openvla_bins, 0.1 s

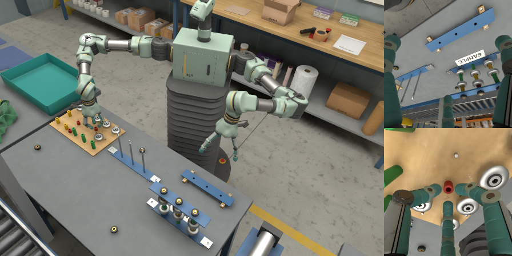R -513 -18 1537, -5 71 70, 60 -54 59, 26, tips 0 -20 147, 18 11 147, -18 11 147. L 112 80 1212, -24 74 62, 79 52 -32, 142, tips 0 82 147, 71 -41 147, -71 -41 147. Base. Camera 1136, 5 -71 -70

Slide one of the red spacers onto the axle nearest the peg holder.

128 131 131 128 128 128 29 128 129 128 127 127 128 129 127 128 128 128 128 128 128 128 255 128 128 128 128 128 128 128 128 128 128 128 128
